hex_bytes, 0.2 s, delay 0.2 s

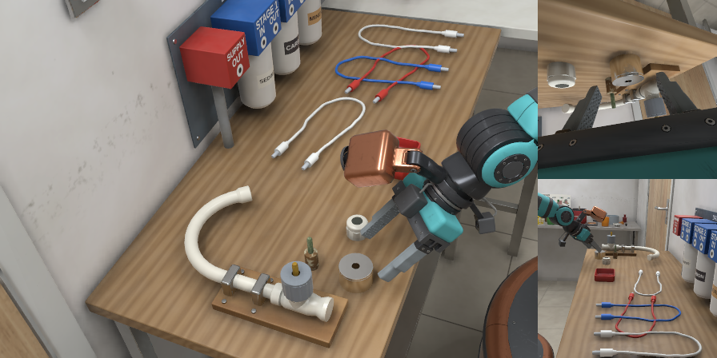R 84 699 594, -71 70 -13, 18 0 -98, 76. Camera 755, -8 67 74, 99 11 0

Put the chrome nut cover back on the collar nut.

8067FF8658008008004FD
